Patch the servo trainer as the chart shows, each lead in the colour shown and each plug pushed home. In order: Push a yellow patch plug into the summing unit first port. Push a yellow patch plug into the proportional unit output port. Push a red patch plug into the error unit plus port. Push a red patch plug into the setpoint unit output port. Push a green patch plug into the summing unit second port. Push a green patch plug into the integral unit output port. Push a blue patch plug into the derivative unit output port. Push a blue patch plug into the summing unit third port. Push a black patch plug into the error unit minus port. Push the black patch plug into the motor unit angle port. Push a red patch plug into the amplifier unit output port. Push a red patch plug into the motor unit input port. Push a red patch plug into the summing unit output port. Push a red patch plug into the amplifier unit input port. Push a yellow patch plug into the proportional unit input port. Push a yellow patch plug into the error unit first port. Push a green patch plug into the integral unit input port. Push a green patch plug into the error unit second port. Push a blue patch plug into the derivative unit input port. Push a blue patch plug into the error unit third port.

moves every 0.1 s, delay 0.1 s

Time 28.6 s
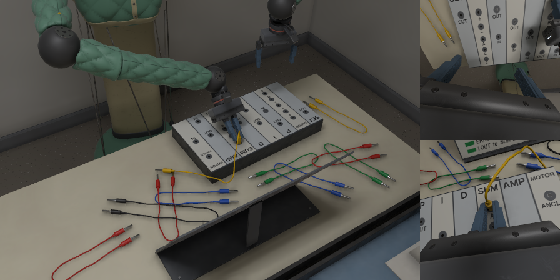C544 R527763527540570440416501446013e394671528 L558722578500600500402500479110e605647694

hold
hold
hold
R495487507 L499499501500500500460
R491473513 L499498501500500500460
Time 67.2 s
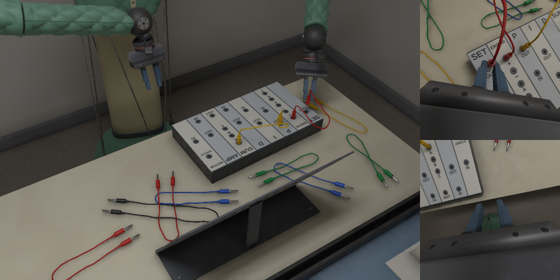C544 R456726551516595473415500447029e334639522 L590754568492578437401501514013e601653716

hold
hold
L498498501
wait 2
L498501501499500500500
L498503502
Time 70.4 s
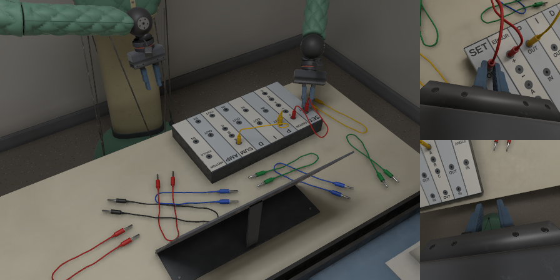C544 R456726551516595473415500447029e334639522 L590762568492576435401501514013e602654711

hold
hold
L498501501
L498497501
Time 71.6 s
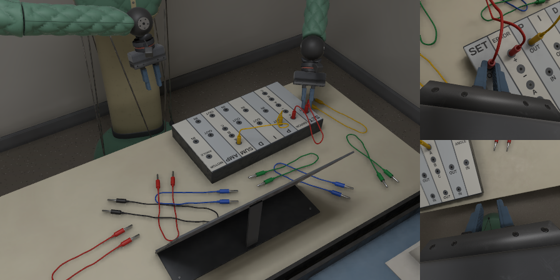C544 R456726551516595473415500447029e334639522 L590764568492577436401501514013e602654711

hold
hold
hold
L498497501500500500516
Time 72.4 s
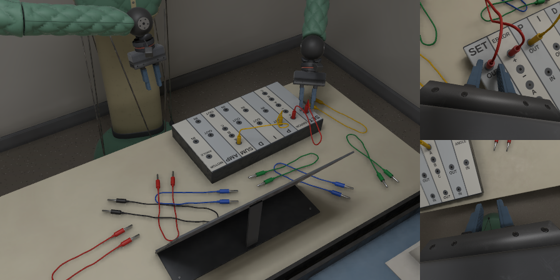C544 R456726551516595473415500447029e334639522 L590763568492577436401501514029e602654711

L499499501
hold
hold
hold
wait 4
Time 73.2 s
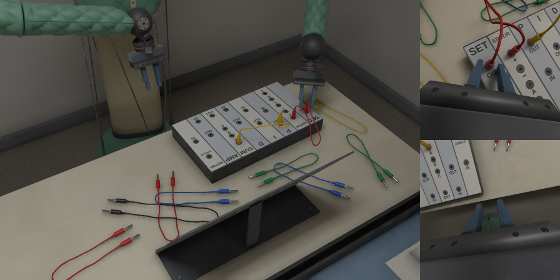C544 R456727551516595473415500447029e334639522 L590763568492577436401500514029e602654711

hold
hold
hold
hold
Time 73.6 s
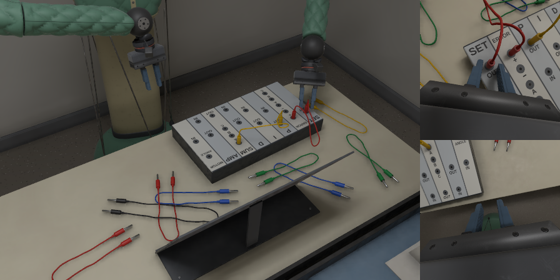C544 R456727551516595473415500447029e334639522 L590764568492577437401500514029e602654711

hold
L499496502
L499485507
L500472512
L501459516501499500500
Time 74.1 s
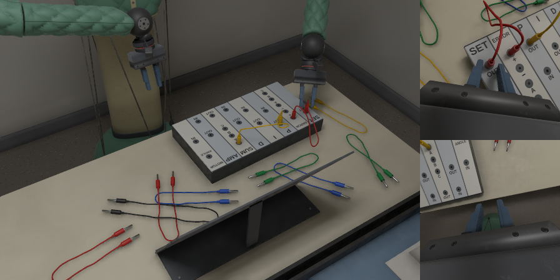C544 R456727551516595473415500447029e334639522 L590761570492577437401501514029e602653714

Re503502499 L499452516503496500500e492498526
L498452510508489500500
L497458501513483500500
L494469488516480501500
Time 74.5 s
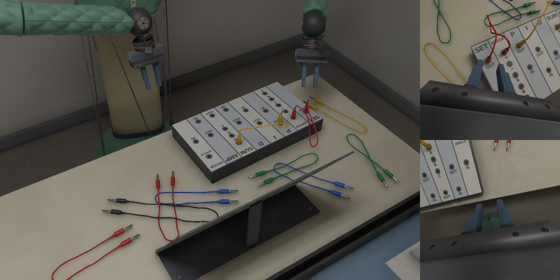C544 R456726551516595473415500447029e333639522 L590742575497580441400500506029e598651726

L491476476517478502500
L487483468517478503500
L487489467516479504500
L485492466516478505500
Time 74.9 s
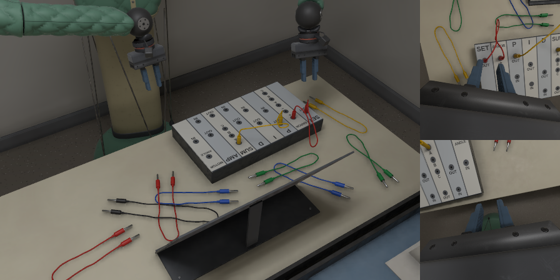C544 R456727551516595473415500447029e334639522 L588732569508591460402499478029e603652709

L485493466515478506500
L484495467514479508500
L484496466513479509500
L485498465513479510500e496499433
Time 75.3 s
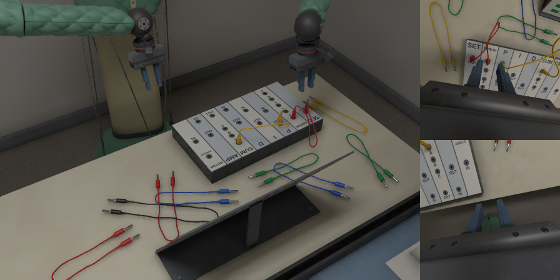C544 R456727551516595473415500447029e334639522 L581730552507599488417500444029e606653680

L485499465512479511500
L485499466510479512500
L485501467509479513500
L486503467508479514500
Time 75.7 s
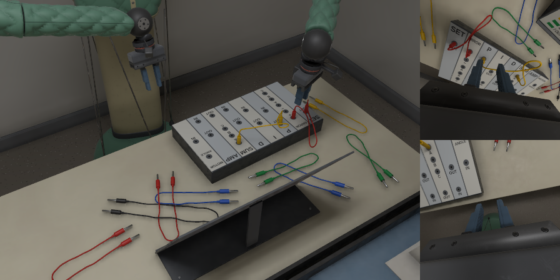C544 R456727551516595473415500447029e334639522 L575730536491599507439500421029e603653656

L485506467507479514500
L486508467506479514500
L486511467505479515500e486515462
L487516471503479516500e488519470
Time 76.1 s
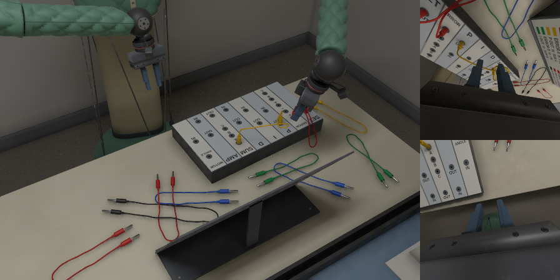C544 R456727551516595473415500447029e334639522 L569733521467594512468501405029e599657639

L488521474501479516500e490523477
L490527479500478516500e491529483
L493528483499478516500e493528491
L494533488497479516500
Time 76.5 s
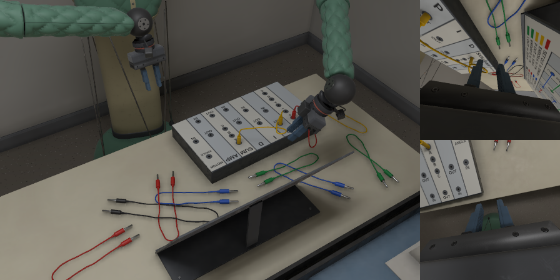C544 R456727551516595473415500447029e334639522 L564743508443582501500501400029e595665632

L493536490496479516500
L493533491495479515500
L492533492494480513500
L492531493495485509500
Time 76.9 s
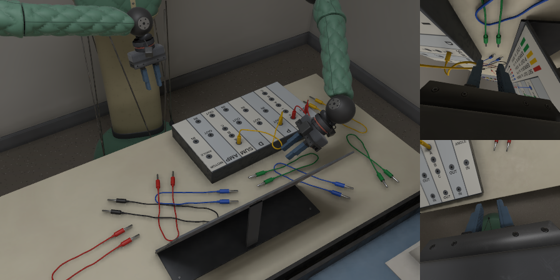C544 R456726551516595473415500447029e334639522 L561758503428566477531501405029e595678636

L492525494497492505500e490522491
L494514497
L497503500
L499499502
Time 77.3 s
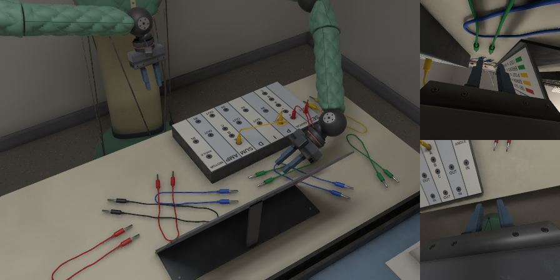C544 R456726551516595473415500447029e334639522 L559769500426557464544501410029e593685637

hold
hold
hold
hold
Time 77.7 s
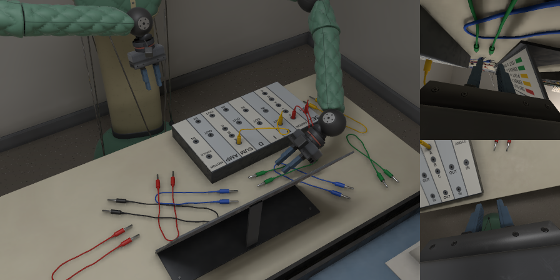C544 R456726551516595473415500447029e334639522 L559769500426557464544500410029e593686637

hold
hold
L493505498500498500500
L487512495500497500500
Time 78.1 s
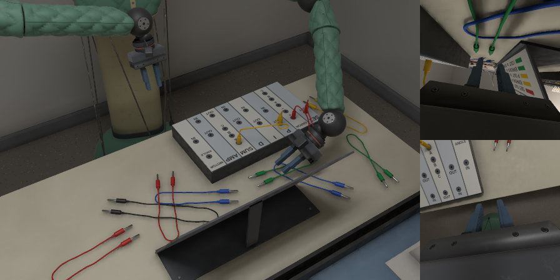C544 R456727551516595473415500447029e334639522 L559769500426557464544500410029e593686637

L484515494500497500500e489519487
L485514493499497499500e488524489
L487512495499497499500
L490508497500498500500
